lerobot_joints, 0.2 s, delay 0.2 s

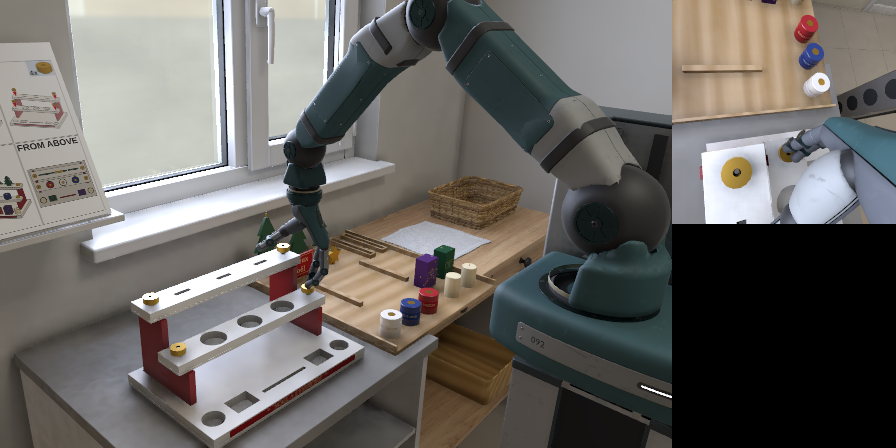R joints 92 45 92 44 136, 51 -568 966, 40 -44 -80, -53 60 -60, 96, tips 15 -12 123, 24 106 124, 6 105 126. Torso joints 740. Base. Camera 763 197 1439, -70 -63 -35, -68 73 3
{"j1.pos": 92.1, "j2.pos": 45.4, "j3.pos": 91.6, "j4.pos": 43.6, "j5.pos": 136.4, "grip.pos": 100, "thumb_x.pos": 14.8, "thumb_y.pos": -11.9, "thumb_z.pos": 123.0, "index_x.pos": 23.8, "index_y.pos": 105.9, "index_z.pos": 124.2, "middle_x.pos": 6.4, "middle_y.pos": 105.0, "middle_z.pos": 125.6, "t1.pos": 739.8, "forward.pos": 0.0, "left.pos": 0.0, "turn_left.pos": 0.0}

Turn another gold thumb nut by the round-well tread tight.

{"j1.pos": 92.2, "j2.pos": 43.0, "j3.pos": 93.9, "j4.pos": 42.5, "j5.pos": 129.3, "grip.pos": 100, "thumb_x.pos": 14.8, "thumb_y.pos": -12.2, "thumb_z.pos": 123.5, "index_x.pos": 24.3, "index_y.pos": 106.4, "index_z.pos": 123.8, "middle_x.pos": 8.6, "middle_y.pos": 126.4, "middle_z.pos": 119.7, "t1.pos": 739.2, "forward.pos": 0.0, "left.pos": 0.0, "turn_left.pos": 0.0}
